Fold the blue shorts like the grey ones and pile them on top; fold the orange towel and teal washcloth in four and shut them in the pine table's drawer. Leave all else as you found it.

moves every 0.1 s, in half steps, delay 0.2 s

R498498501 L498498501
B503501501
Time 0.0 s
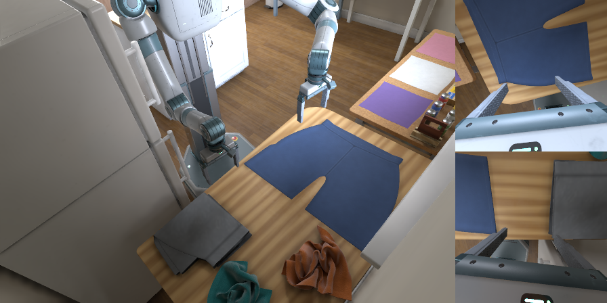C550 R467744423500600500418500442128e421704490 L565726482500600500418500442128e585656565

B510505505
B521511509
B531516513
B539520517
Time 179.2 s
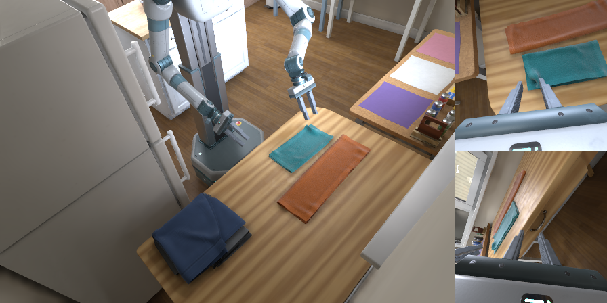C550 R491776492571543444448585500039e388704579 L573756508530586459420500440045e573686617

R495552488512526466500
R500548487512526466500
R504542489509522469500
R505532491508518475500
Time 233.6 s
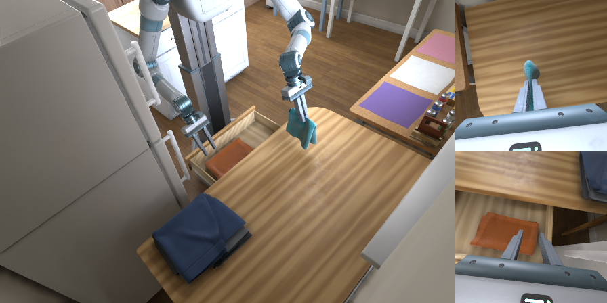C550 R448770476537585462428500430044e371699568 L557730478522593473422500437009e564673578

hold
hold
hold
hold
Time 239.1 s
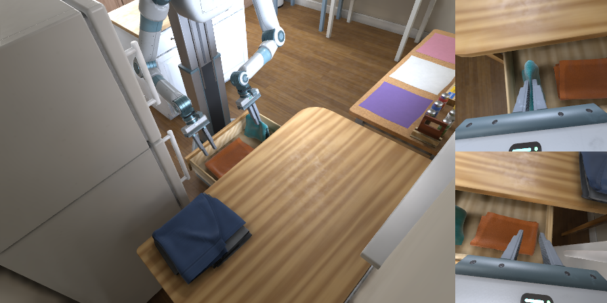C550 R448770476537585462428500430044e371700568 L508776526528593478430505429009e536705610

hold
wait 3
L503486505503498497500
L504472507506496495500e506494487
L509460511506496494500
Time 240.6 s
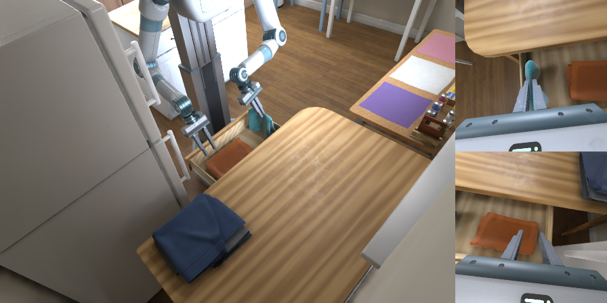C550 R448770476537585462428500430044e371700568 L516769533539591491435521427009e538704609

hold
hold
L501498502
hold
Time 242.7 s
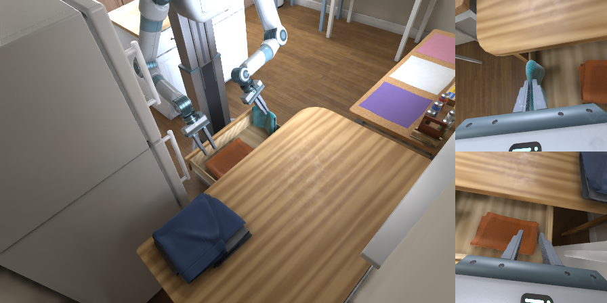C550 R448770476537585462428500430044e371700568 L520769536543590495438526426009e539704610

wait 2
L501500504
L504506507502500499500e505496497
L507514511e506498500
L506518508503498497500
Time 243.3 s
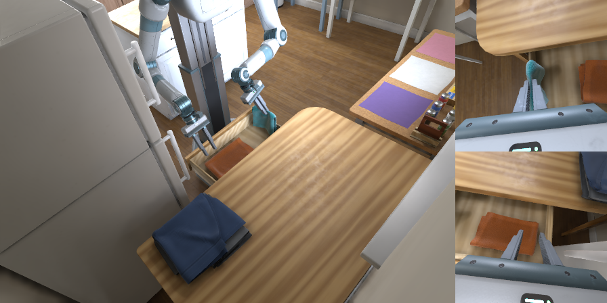C550 R448770476537585462428500430044e371700568 L520769536543590495438525426009e539704610

L501520502
L487516488503498497500
L474510475
L466506469
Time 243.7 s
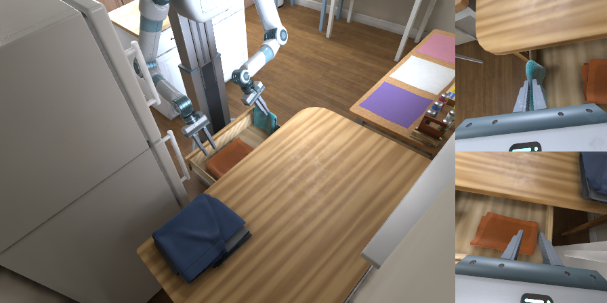C550 R448770476537585462428500430044e371700568 L520772537544590496438527426009e538704609

L462506466501500498500
L462506467
L464504468
L466504469e467494463
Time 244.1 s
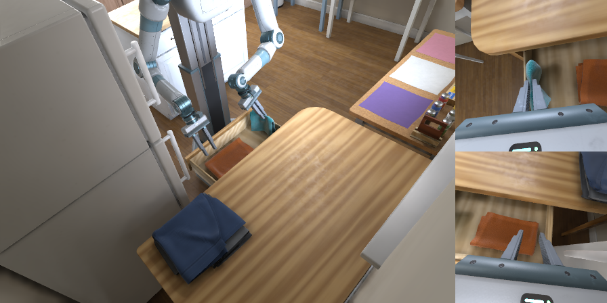C550 R448770476537585462428500430044e371700568 L515774532545589497439529426009e532704603

L468506469e469492463
L468510469498500501500
L467514471497502503500
L468520474494502505500
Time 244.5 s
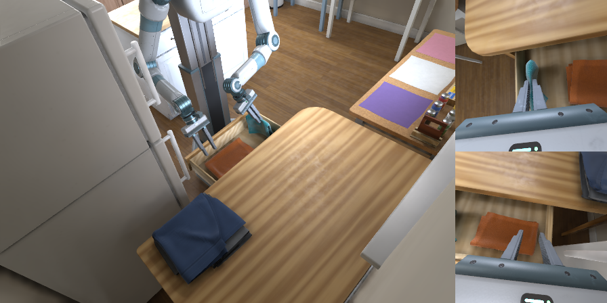C550 R448770476537585462428500430044e371700568 L509775526545589497439529426009e526703597

L468524474494502505500
L475522478494502505500
L480518483
L488512490
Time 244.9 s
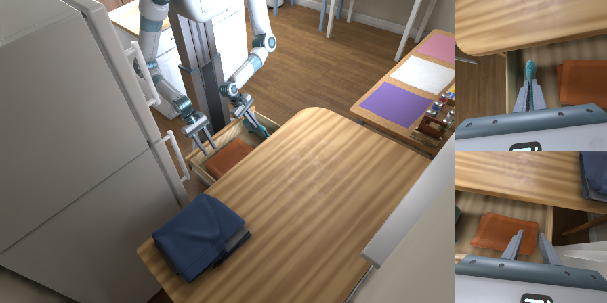C550 R448770476537585462428500430044e371700568 L504779521543590494437525426009e522703594

hold
hold
L499498502499500502500
hold
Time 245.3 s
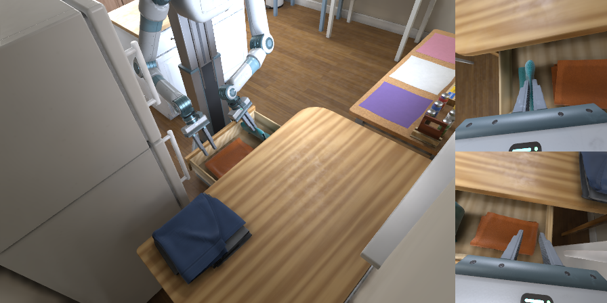C550 R448770476537585462428500430044e371700568 L502781519542590493437524426009e520702593

hold
L503484505
L504470507498502501500
L511448512e534500512
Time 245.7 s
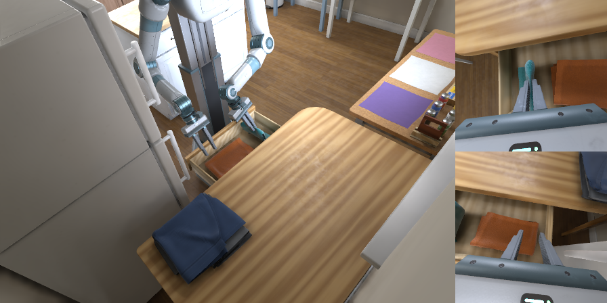C550 R448770476537585462428500430044e371700568 L502781519541591493436523426009e520703594

L516434517497502503500e543500517
L521426521e546498520
L525428527497500503500e547498525
L527432529497502503500
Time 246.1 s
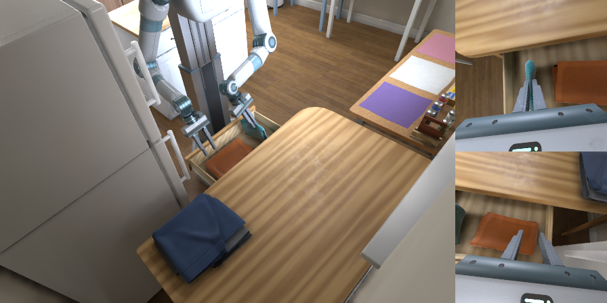C550 R448770476537585462428500430044e371700568 L504773521540591491435521427009e527703597

L530438532497502503500
L533440535497502503500
L538444539
L543446544497502503500
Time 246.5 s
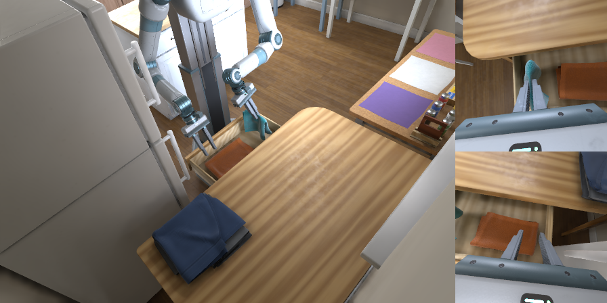C550 R448770476537585462428500430044e371700568 L508762525538592489434518427009e534703602

L550450549497502503500e559494547
L551458551495502503500e561492552
L555468554e560490556
L557482559e557490559
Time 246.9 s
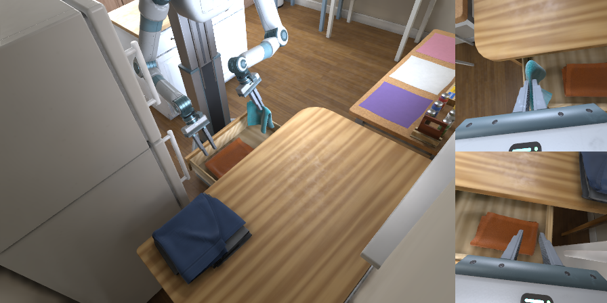C550 R448770476537585462428500430044e371700568 L514754531536592487433516427009e541702607

L560492562500500500500
L564502565502498499500
L564508564503498497500
L556514557506496495500
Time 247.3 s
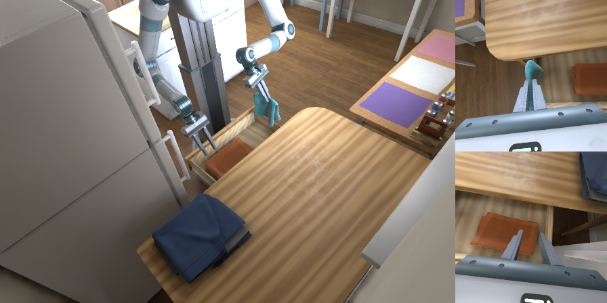C550 R448770476537585462428500430044e371700568 L525750542536592486433515428009e553700619

L543522544506496494500
L527542529509496490500e505500512
L514560517510494488500e487506494
L499564502509496490500
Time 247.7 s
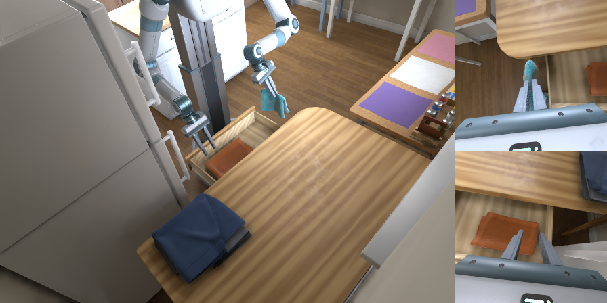C550 R448770476537585461428500430044e371700568 L534753550539592490435519427009e556699626

L485558487507496492500
L469548472506498494500
L454542459504498495500
L446540450504498495500
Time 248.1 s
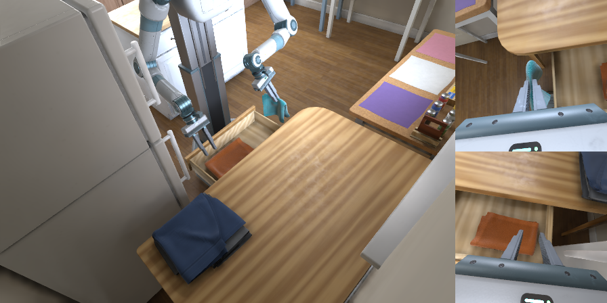C550 R448770476537585462428500430044e371700568 L534763550544590495438526426009e551701622

L444540450503498497500
L446540450e440508438
L449542455e446504444
L453546456e447502448
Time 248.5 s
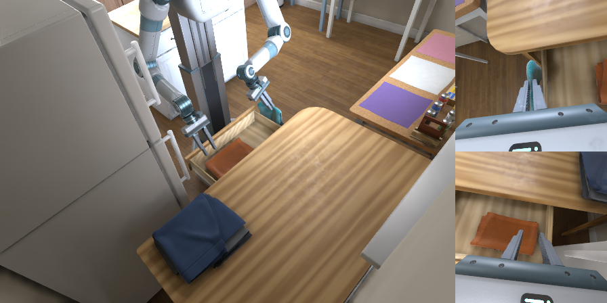C550 R448770476537585462428500430044e371700568 L526770542546589498439530426009e541704612

L454548459e447502455
L457552462497500503500e451502462
L461554465494502505500
L467550471494502505500
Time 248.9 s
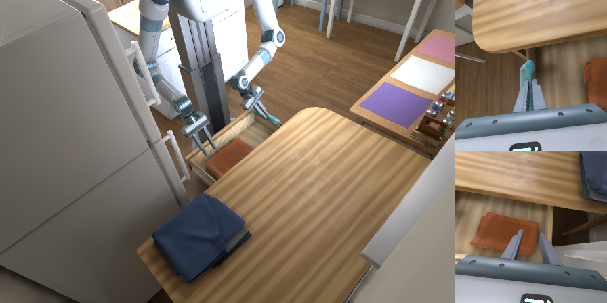C550 R448770476537585462428500430044e371700568 L518778535546589499440530426009e532704604

L475540480494504505500
L485524489
L493512496
hold
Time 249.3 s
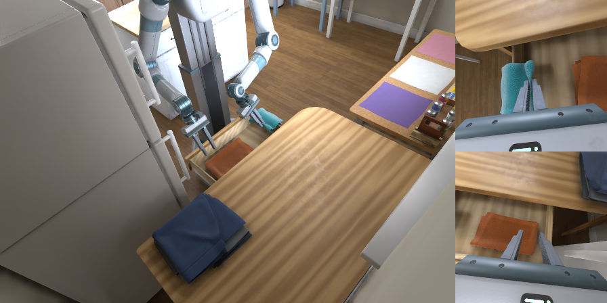C550 R448770476537585462428500430044e371700568 L513786530544590496438527426009e527704602

hold
hold
hold
hold
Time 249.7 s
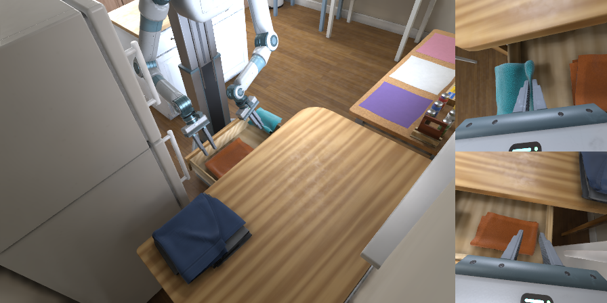C550 R448770476537585462428500430044e371700568 L512788529544590495437526427009e527704602

hold
hold
hold
hold
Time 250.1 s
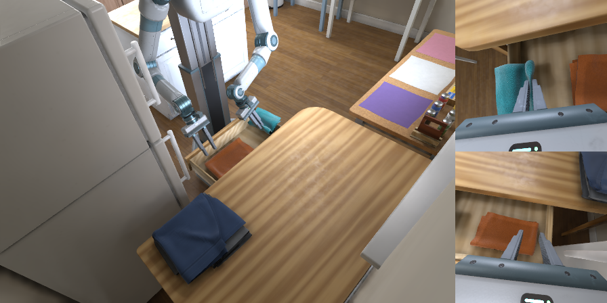C550 R448770476537585462428500430044e371700568 L512788529544590495437526427009e527704602

hold
hold
hold
hold
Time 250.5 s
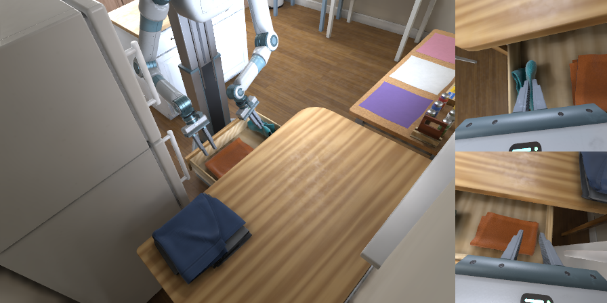C550 R448770476537585462428500430044e371700568 L512788529543590495437526427009e527704602

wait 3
L495500496498500501500
L488502490497500503500
L479506481494502506500
L472508475494504506500
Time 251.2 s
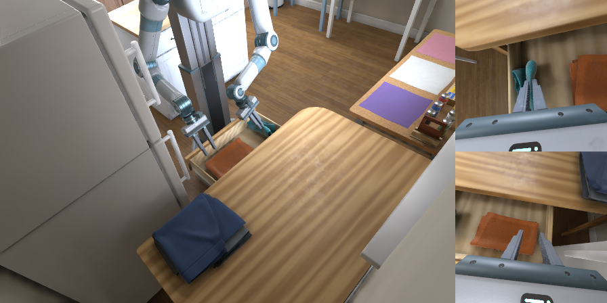C550 R448770476537585462428500430044e371700568 L512788529543590495437526426009e527704602

L467510471491504508500
L466512469491504510500
L465514471491506510500
L467518471490506512500e491498489
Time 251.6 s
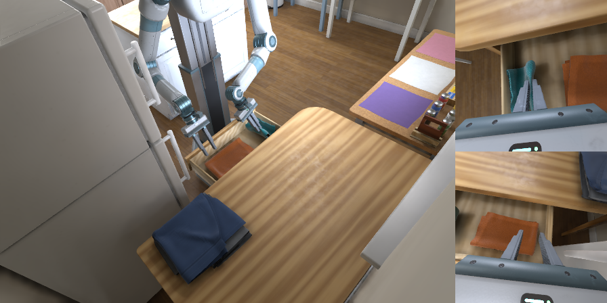C550 R448770476537585462428500430044e371700568 L507789524540591491435521427009e523704600

L465520471488506511500e492498491
L468522469488506511500
L470526474488506511500
L477528478490506512500
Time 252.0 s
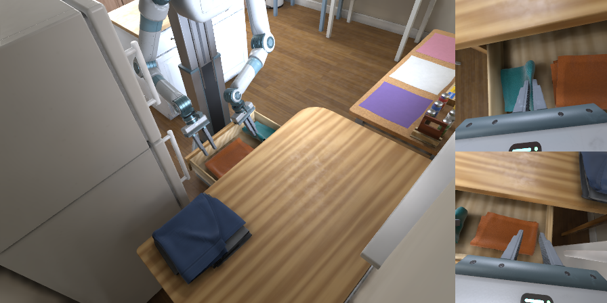C550 R448770476537585462428500430044e371700568 L502793519534593485432513428009e521704598

L483528487491504508500
L488524490494504506500
L493516496
hold
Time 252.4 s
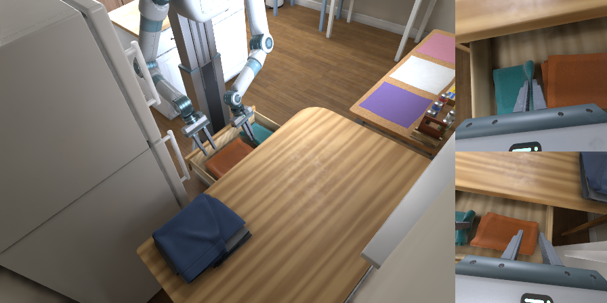C550 R448770476537585462428500430044e371700568 L498797516529593480430507429009e519704597

hold
L499498502498500501500
hold
L499498502
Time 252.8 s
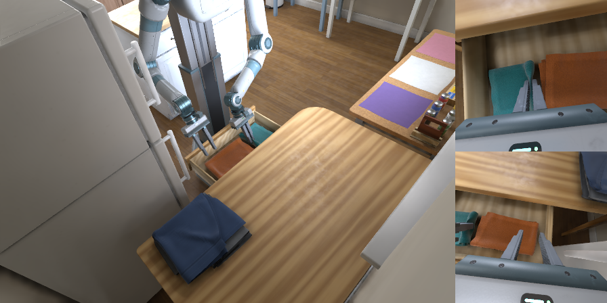C550 R448770476537585462428500430044e371700568 L498799515528594479429505429009e519704597

hold
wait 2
L498500499
hold
hold
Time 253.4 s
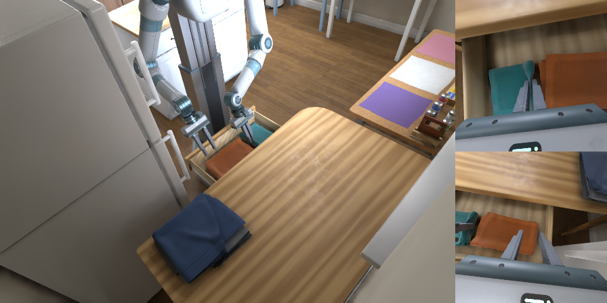C550 R448770476537585462428500430044e371700568 L498799515528593478429505429009e519704598

hold
hold
L500496500500500500514
L498496499500500500521
L498494499
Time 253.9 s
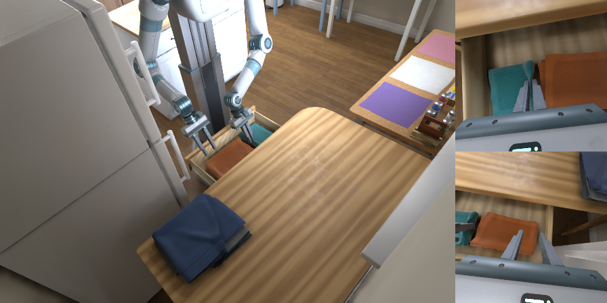C550 R448770476537585462428500430044e371700568 L497799515528593478429505429009e519704597

L496494499500500500506
L496494499
L496492499
L498480499
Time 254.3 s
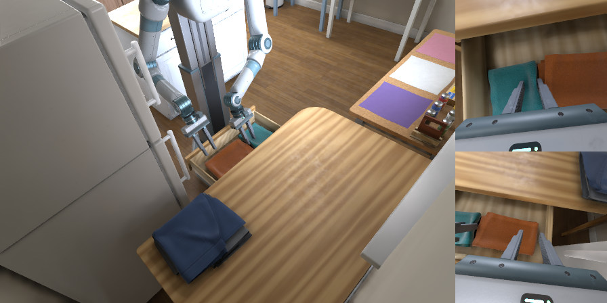C550 R448770476537585462428500430044e371700568 L497798514528593478429505429036e518704597

L500462500500500500505
L501438502e529500509
L503420505498500501500e538500514
L507408511496502501500e544500520
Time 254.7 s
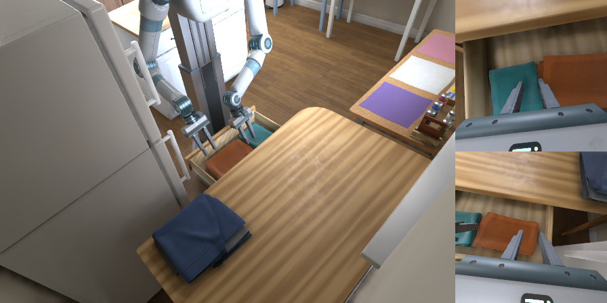C550 R448770476537585462428500430044e371700568 L497795514528594478429505429041e520704597

L518406518494502498500e548500527
L527408527494502498500e555500533
L537410536492502498504e561500541
L549414546e566498550
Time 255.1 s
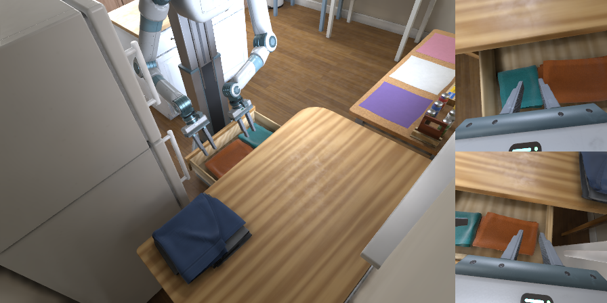C550 R448770476537585462428500430044e371700568 L498780515528593476429503430041e528704602

L553420554494500498500e569496555
L551434551494500498500
L543448544
L529468530
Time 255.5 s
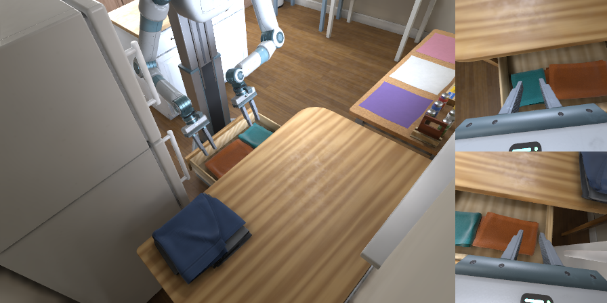C550 R448770476537585462428500430044e371700568 L505767522528592472428501430045e539704610

L516484515498500499500
hold
hold
hold
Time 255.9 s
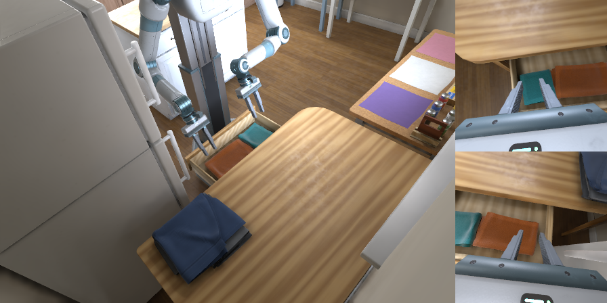C550 R448770476537585462428500430044e371700568 L510762527528591471428500431045e543703614

R493498517497500497497
R483496535495500494492
R469498560490500491500 L499498504
R460496576487500488495
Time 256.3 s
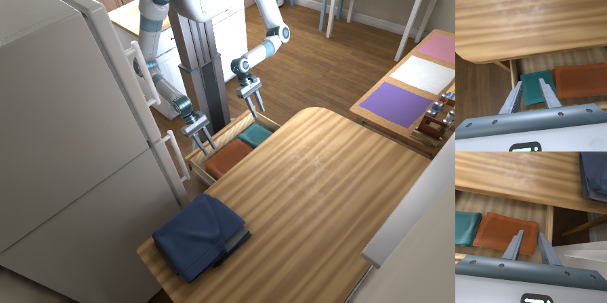C550 R447770478538584461428500430036e370699570 L510762527528591471428500431045e543703614

R457498587486500485500
R455500591484500485494
R457504593482500482500
R456512595479500481493
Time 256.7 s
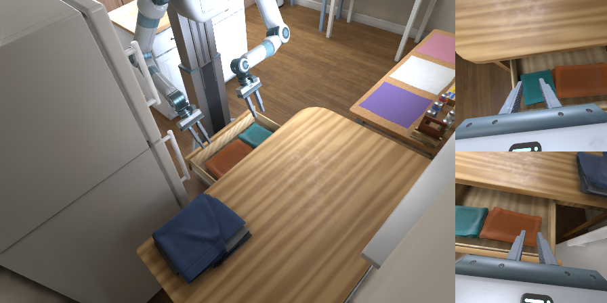C550 R440770491544578455428500430025e362690585 L510762527528591470428500431045e543703614

R458522596477500478500
R461534595476500476493
R474544580474500475500
R487552563474500475497
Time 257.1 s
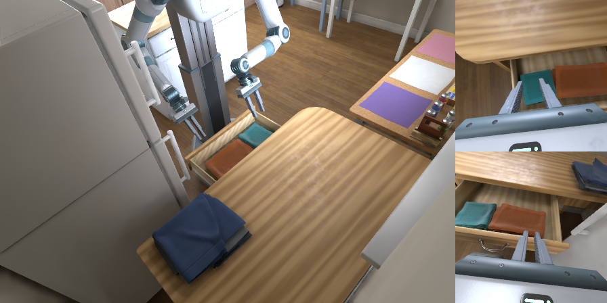C550 R434773504551568447428500430011e356681594 L510762527528591470428500431045e543703614

R503566545474500475500
R515580532474500475495
R521586519476500476500
R523582507477500478500
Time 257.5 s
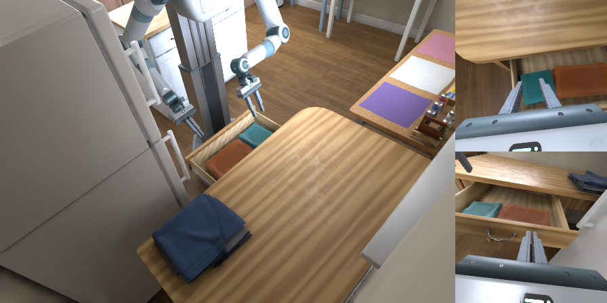C550 R432782514559552438428500431000e354680593 L510762527528591470428500431045e543703614

R526564489482500482500
R527546479489500488500
R523524480
hold
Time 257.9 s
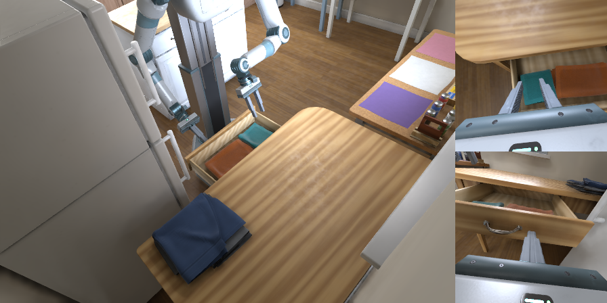C550 R437796514565535432428500431000e367695580 L510762527528591470428500431045e543703614

hold
R500500500
hold
hold
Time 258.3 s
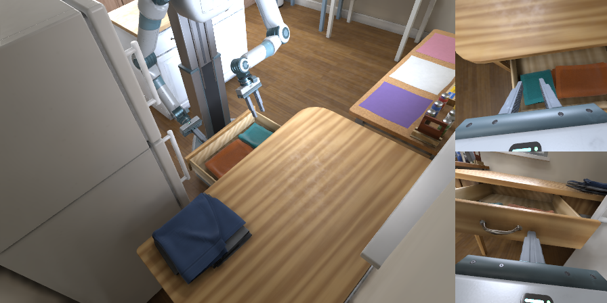C550 R439798513565534432428500431000e369696579 L510762527528591470428500431045e543703614

hold
R508500494
R515500486
R524498476
R530498471
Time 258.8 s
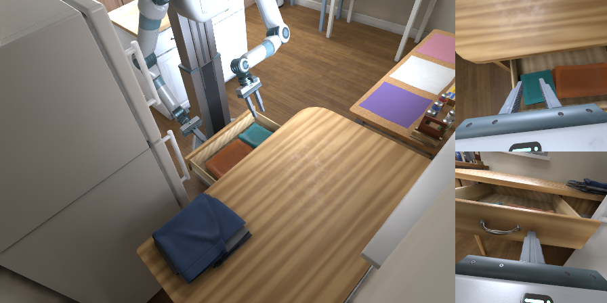C550 R440798512565534432428500431000e370697578 L510762527528591470428500431045e543703614

R536498465
R549498450498500499500
R560498439 L502500499
R567498431
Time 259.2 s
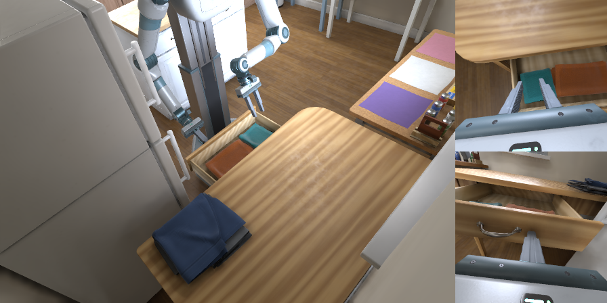C550 R443798508565535432428500431000e371698577 L509761528528591470428500431045e543703614

R573498426
R575498425
R578496423
R578496423
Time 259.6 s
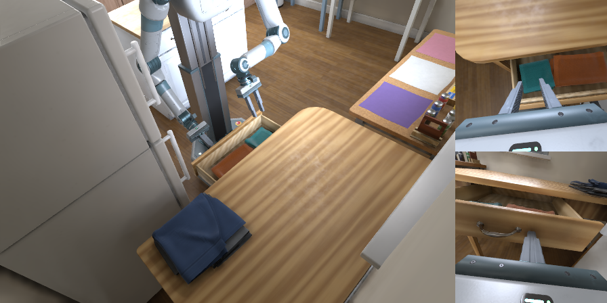C550 R451798500565535432428500431000e375700573 L510761527528591470428500431045e543703614

R578496423
R578496423
R578496423
R578496423
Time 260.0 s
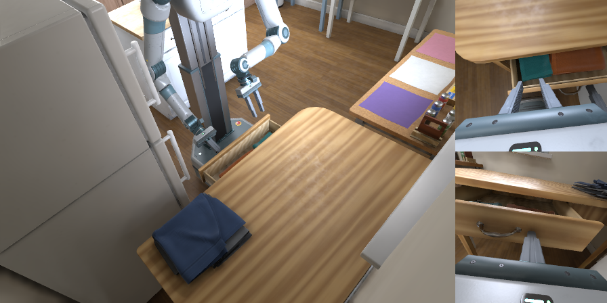C550 R462798488565535432428500431000e383705566 L510761527528591470428500431045e543703614

R578496423
R578496423
R577496425
R577496427
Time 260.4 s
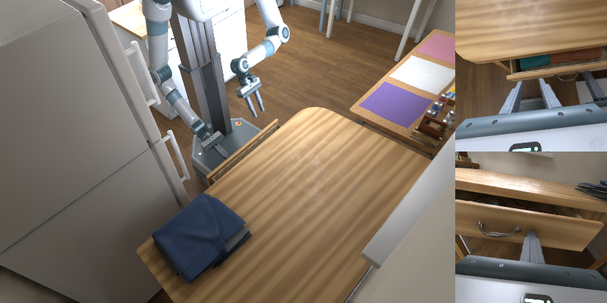C550 R473798477565535432428500431000e391708559 L510761527528591470428500431045e543703614

R574496430
R570496434
R565496438
R561496443
